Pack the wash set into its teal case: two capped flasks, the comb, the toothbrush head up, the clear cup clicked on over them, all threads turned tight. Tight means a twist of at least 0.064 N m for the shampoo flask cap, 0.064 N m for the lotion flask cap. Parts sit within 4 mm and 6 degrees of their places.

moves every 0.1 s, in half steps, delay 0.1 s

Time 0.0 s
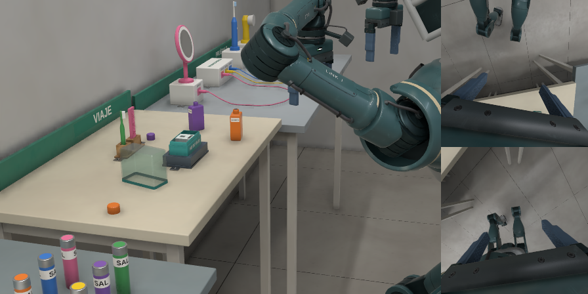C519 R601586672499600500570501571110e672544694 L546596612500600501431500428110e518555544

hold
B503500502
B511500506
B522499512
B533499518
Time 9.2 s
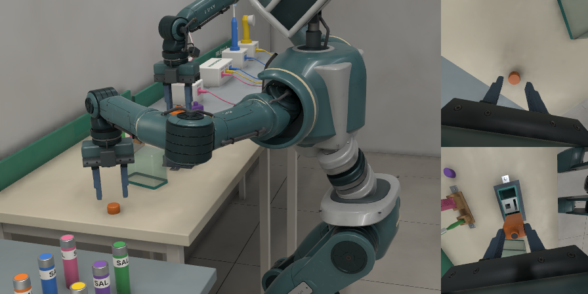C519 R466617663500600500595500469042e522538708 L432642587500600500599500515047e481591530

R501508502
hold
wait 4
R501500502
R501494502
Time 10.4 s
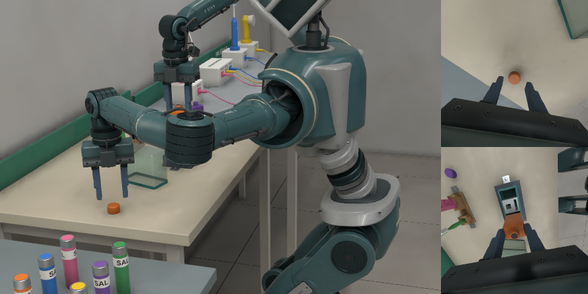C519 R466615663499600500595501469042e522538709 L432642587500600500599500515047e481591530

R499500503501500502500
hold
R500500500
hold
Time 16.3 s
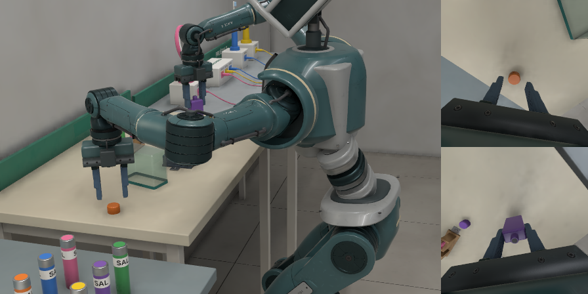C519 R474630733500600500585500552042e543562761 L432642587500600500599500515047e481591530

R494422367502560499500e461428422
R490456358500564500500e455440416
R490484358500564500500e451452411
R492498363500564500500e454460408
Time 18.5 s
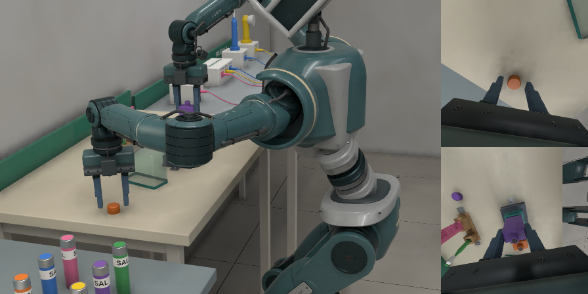C519 R471623680500600500595500469042e524543727 L432649587500600500599500515047e480592530

R500558500 L500510500
R500548500 L500504500500500500500
R500530500
R500514500500500500513
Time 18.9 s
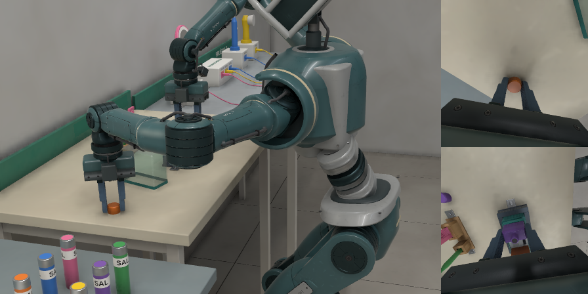C519 R471634680500600500595500469042e520546726 L432650587500600500599500515028e481592530

R500504500
hold
hold
hold
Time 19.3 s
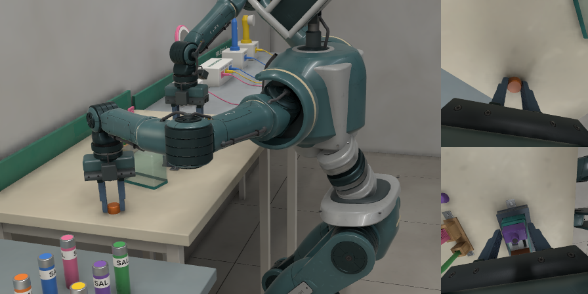C519 R471635680500600500595500469055e520547726 L432650587500600500599500515028e480592530

hold
hold
hold
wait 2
R500486500 L501482502500496500500
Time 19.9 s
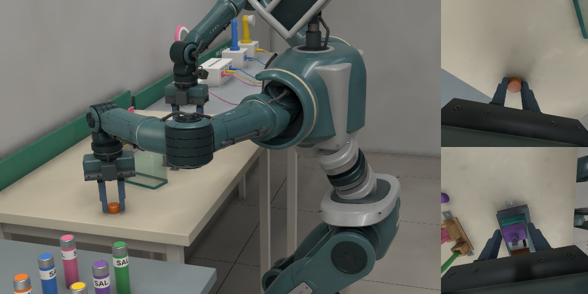C519 R471635680500600500595500469055e520547726 L432650587500600500599500515028e480592530

R500468500 L503460509500486500500
R497444503500492500500 L515424533500458500500
R491436511500482500488 L528396560500430500500
R474454530500458500500 L540384590498412501500
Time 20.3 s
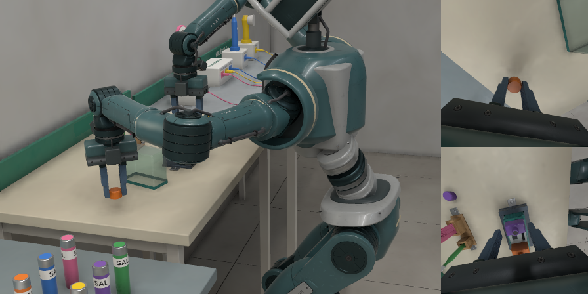C519 R471627680500600500596500472055e522545727 L434639592500600501594500535028e479590531

R459484547500436500500e490528533 L549392608497406499500
R439512569497420499500e479548539 L553424620499404498500
R423526587498414501500 L556456623502402499500
R414544596500408500500 L559482626500398500500
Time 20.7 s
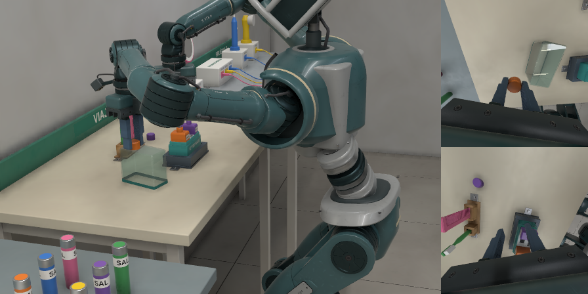C519 R461625692500600500598500518043e521550733 L444620614500600500553500585028e470576542

R413556599500404500500 L558494630500394500500
R422562589498408501500e466576518 L559502632502394499500e472428617
R436560572499414503500e471564508 L559502634502394499500
R458548546501434502500 L556500625502394499500
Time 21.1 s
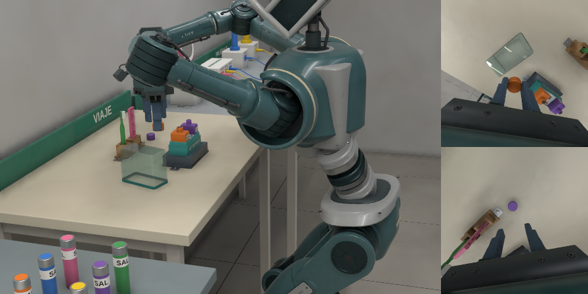C519 R445636711501600500567500574043e513567740 L457618641500600499482501598028e463561563

R478538522501462502500 L550500612503396501500
R492522507501484502500 L536504583503414501500
R496510501 L521508550502440499500
L508514523502468499500
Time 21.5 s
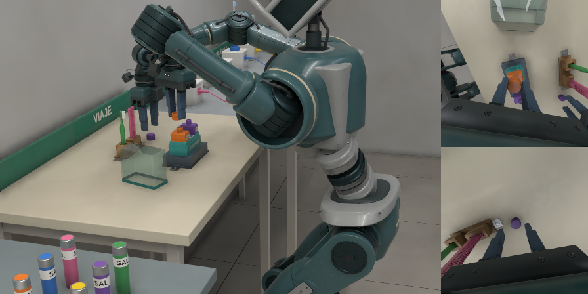C519 R441643716500600500547500588043e510574740 L466619661500600500426500567028e463550587

L501520508502486499500
L499520503
L498512501500500500500
hold
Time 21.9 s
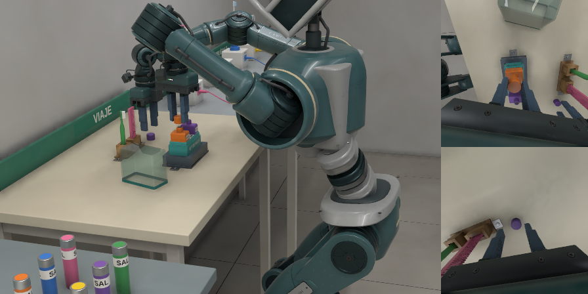C519 R440643716500600500547500588043e510574740 L467622663500600500419500559028e463549590

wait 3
L500500500
hold
hold
R501504504 L499502498
R503512508 L499506496
R503530508 L499518498
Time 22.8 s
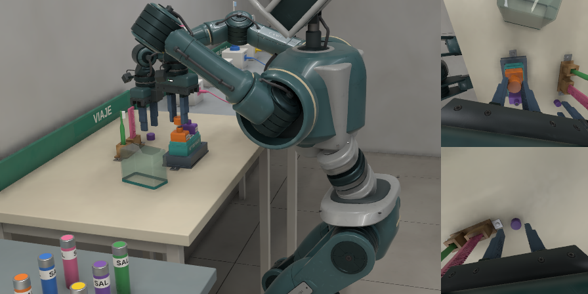C519 R441644716500600500547500588043e510574740 L467622663500600500419500559028e463549590

R501544504 L500526500
R500540500 L500524500
R500524500500500500478 L500514500
R500510500
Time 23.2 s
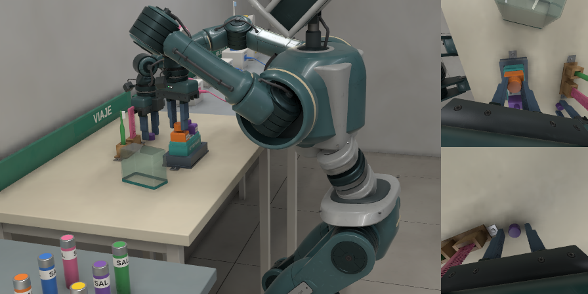C519 R441651717500600500547500588043e510578741 L466627662500600500419500559028e462551591

L500506500
hold
hold
hold
R500500500500500500496
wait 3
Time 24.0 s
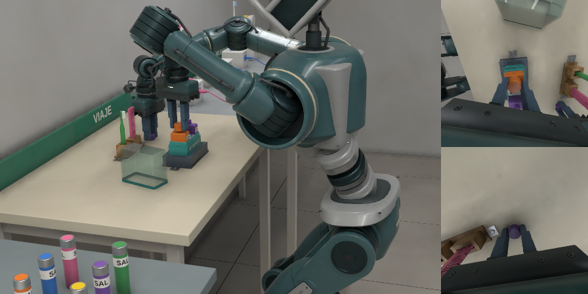C519 R441652717500600500547500588024e510578741 L467627662500600500419500559027e462551591

hold
L500506500500524500500
L500504500500552500500
L500506500500584500500
L501506502499608498500e480528496
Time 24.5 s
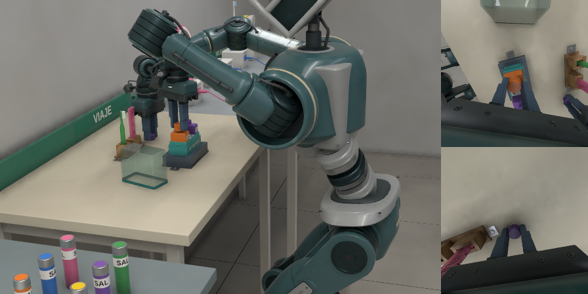C519 R441652717500600500547500588024e510578741 L467627662499600500436499576027e461552590

L501506502499620498500
L501506502502622499500
L500506500502622499500
L502506499500624500500e485528499
